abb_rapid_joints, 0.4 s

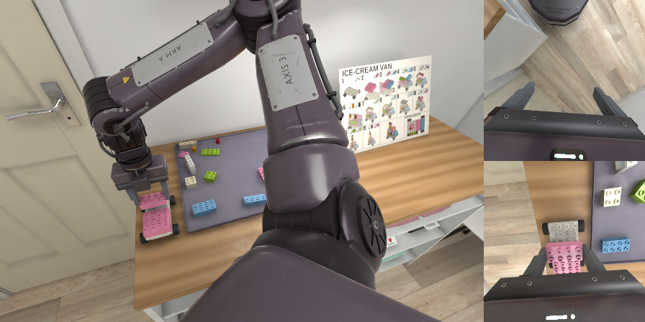R joints -41 135 31 111 -60 23 10, 460 -286 81, 0 1 -100, -71 -70 -1, 62. L joints 121 21 -115 93 -76 28 159, 503 90 140, 0 0 -100, 0 100 0, 110. Torso joints 630. Base. Head -63 43. Camera 93 -75 546, 33 -65 -69, -89 -45 0
T_ROB_R: MoveAbsJ [-41.3,135.0,31.3,111.0,-59.6,23.0,10.4], vmax, fine, tool0;
T_ROB_R: g_MoveTo 62.3;
T_ROB_L: MoveAbsJ [120.8,21.3,-114.8,93.0,-75.8,27.6,158.9], vmax, fine, tool0;
T_ROB_L: g_MoveTo 110.0;
Set_torso [629.6];
Set_base [0.0,0.0,0.0];
Set_head [-62.9,43.1];

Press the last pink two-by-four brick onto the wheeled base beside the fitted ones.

T_ROB_R: MoveAbsJ [-43.2,134.9,30.8,110.9,-58.0,21.4,10.5], vmax, fine, tool0;
T_ROB_R: g_MoveTo 52.7;
Set_base [-0.1,0.0,0.0];
